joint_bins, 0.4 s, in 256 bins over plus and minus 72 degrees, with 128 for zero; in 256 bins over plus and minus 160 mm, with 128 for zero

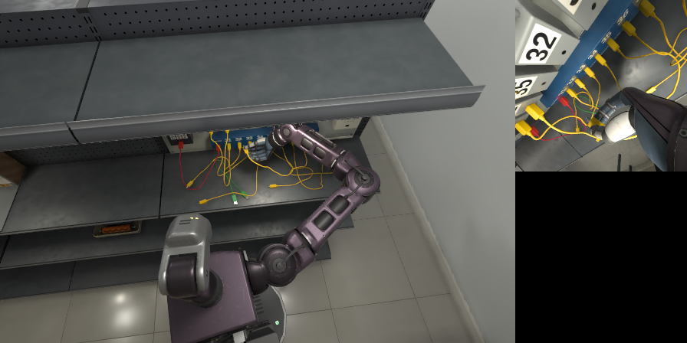R joints 105 70 -104 102 121 -59 120, 498 -202 1233, 21 94 -26, 12 -29 -95, 9, tips 14 28 104, 17 51 105, 3 49 105, -11 44 102, -23 45 91. Torso joints 837. Base. Camera -31 -92 2001, 48 -13 -87, -28 -96 -1

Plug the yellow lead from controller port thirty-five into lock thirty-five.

127 128 126 125 140 139 140 0 128 128 128 128 128 128 128 128 128 128 128 128 128 128 128 128 128 128 128
